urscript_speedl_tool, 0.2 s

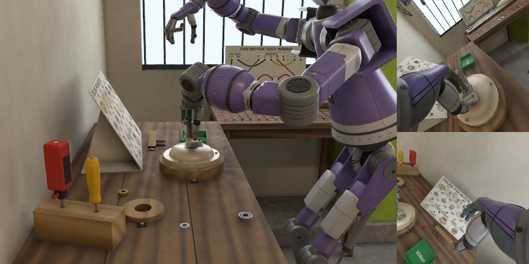R -58 116 1542, 0 100 0, -94 0 -33, 62, tips 15 8 125, 24 86 126, 6 85 125, -10 40 66. L -10 373 1218, -1 100 5, 17 5 -98, 32, tips 15 -23 124, 23 -70 126, 6 -70 125, -10 -40 66. Base. Camera 509, 0 29 96, 100 -1 0

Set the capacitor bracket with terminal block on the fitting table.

speedl(in_tool([0.000, 0.000, 0.000, 0.00, 0.00, 0.00]), a=5) # right
rq_move(90) # right
set_thumb([0.000, 0.000, 0.000]) # right
set_index([0.000, 0.000, 0.000]) # right
set_middle([0.000, 0.000, 0.000]) # right
set_ring([0.000, 0.000, 0.000]) # right
speedl(in_tool([-0.001, 0.003, 0.060, 0.00, 0.00, 0.00]), a=5) # left
rq_move(169) # left
set_thumb([0.000, 0.000, 0.000]) # left
set_index([0.000, 0.000, 0.000]) # left
set_middle([0.000, 0.000, 0.000]) # left
set_ring([0.000, 0.000, 0.000]) # left
set_base([0.000, 0.000, 0.00])
